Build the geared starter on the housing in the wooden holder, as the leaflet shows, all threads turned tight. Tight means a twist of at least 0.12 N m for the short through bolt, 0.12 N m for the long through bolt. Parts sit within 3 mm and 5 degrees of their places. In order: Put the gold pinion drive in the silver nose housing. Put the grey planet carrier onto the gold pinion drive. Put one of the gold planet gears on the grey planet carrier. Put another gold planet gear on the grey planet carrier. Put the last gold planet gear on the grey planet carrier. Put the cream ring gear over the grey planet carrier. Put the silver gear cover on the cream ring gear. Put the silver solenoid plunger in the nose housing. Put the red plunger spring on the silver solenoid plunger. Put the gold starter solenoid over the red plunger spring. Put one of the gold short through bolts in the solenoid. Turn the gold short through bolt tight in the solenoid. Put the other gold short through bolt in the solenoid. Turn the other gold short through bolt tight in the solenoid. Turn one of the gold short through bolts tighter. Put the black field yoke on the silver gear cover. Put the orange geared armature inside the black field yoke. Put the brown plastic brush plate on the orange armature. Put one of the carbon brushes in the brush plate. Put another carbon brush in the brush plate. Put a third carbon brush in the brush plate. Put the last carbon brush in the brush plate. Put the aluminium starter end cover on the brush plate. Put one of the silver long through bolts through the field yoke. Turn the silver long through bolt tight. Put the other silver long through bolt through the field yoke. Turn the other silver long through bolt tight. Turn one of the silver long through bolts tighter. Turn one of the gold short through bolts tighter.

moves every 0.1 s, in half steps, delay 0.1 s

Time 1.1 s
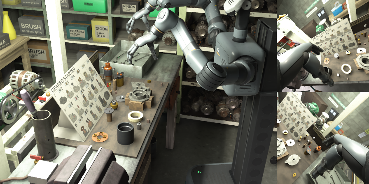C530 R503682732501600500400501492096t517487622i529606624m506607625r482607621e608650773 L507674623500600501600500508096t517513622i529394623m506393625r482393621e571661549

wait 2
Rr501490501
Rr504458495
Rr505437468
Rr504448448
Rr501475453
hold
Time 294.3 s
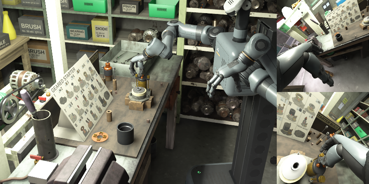C530 R499728686497600503420496560018t517530623i525564625m506565625r487541561e555686754 L584674545500600500600500508096t517513622i529394623m506393625r482393621e661697535

R500500500500488500500r500499504
R500500500500476500500r500500503
R502500502500444500500r500500502
R502500504500412500500e571468568
R505500506500396500500
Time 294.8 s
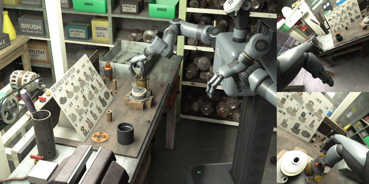C530 R499728686496600502403496525019t517530623i525564625m506565625r487540566e564682763 L584674545500600501600500508096t517513622i529394623m506393625r482393621e661697535

R505500506500394500500t500499501
R502500504498398500500
R500500504498402500500
R498500504498408500500
R496500504500414500500
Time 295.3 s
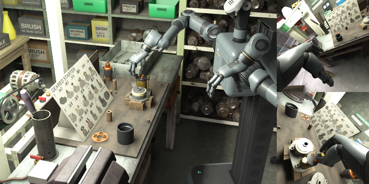C530 R500728687497600499417497444019t517530624i525564625m506565625r487540567e578675772 L584674545500600501600500508096t517513622i529394623m506393625r482393621e661697535

R496500504500418500500t499498500
R496500502498416500500t499499500
R498498500498412500500
R498498498500404500500t500501500
R498500500500398500500
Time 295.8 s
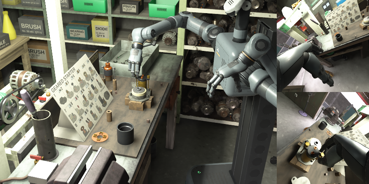C530 R500728688499600496481496402020t516528624i525564625m506565625r487540567e573677769 L584674545500600500600500508096t517513622i529394623m506393625r482393621e661697535

R496502500502394498500
R496502500502392498500e418526419
R498500500502408498500
R498500500502434500500
R500500502504462500500
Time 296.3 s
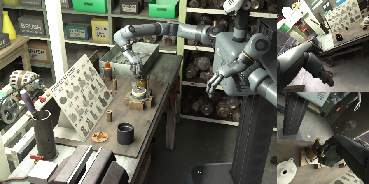C530 R499728688503600496564495424019t517529624i525564625m506565625r487540567e554685753 L584674545500600500600500508096t517513622i529394623m506393625r482393621e661697535

hold
R500500502502498500500
R500502500500500500500
R500500500
hold
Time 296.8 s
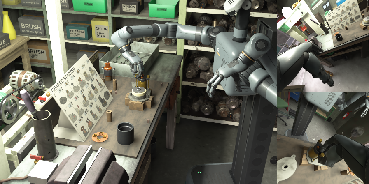C530 R499728688504600498573496431019t517529624i525564625m506565625r487540567e551686748 L584674545500600500600500508096t517513622i529394623m506393625r482393621e661697535

Rt500502500
Rt500506500i500495500m500495500
hold
Rt500506500i500495500m500495500
Rt500506500i500499500m500499500
R500502500500508500500t500502500i500499500m500499500
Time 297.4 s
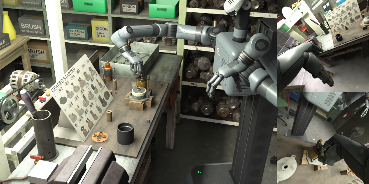C530 R499728688504600498573496431010t517535624i525560625m506561625r487540567e551686748 L584674545500600500600500508096t517513622i529394623m506393625r482393621e661697535

R500502500500518500500t501505498i500497499m500497499r500500499
R502500500500544500500t501510496i499494498m500494497r500500497
R502500500500576500500m500495498e552484565
R504498500498598502500t501509497r500500497
R504498500498604502500m500498499r500500497
